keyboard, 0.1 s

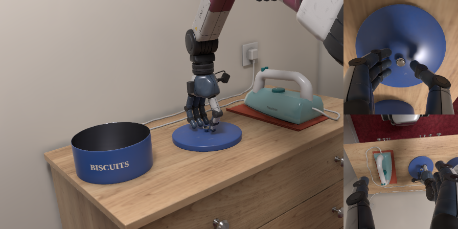R 282 40 1011, 0 100 0, -81 0 -58, 126, tips 0 -75 145, 23 74 147, 0 74 147, -23 74 147. L 67 382 1054, 0 100 0, 56 0 -83, 36, tips 0 28 145, 23 -26 146, 0 -26 146, -23 -26 146. Camera 426, -3 31 95, 100 8 0

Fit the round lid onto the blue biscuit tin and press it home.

L> f2 s1 x9 thumb 0 -4 -2 index 0 2 -1 middle 0 2 -1 ring 0 2 -1
